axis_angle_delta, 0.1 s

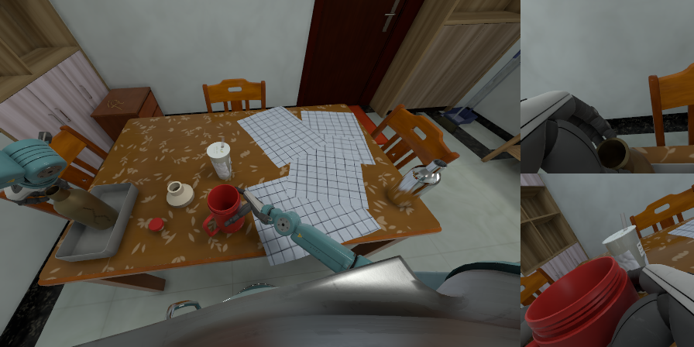R 420 34 121, 9 94 -33, 100 -10 0, 96, tips 15 -15 122, 21 112 119, 4 111 125. L 525 524 236, 41 15 -90, 34 -94 0, 38, tips 16 -20 125, 21 -71 125, 4 -73 125. Base. Head -13 52. Camera 116 -17 678, 60 -14 -79, -22 -97 0

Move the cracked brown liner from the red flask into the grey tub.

right position: 0.0 0.0 0.0; thumb: 0.1 -0.6 -0.3; index: 0.0 1.0 -0.7; middle: 0.0 0.7 -0.6
left position: 0.0 -0.4 3.2; rotation: 0.10 0.44 -0.89 1.1; gripper: 4.9; thumb: -0.1 0.8 0.0; index: 0.0 -0.9 0.0; middle: 0.0 -0.8 0.0
base: 0.0 0.0 0.0
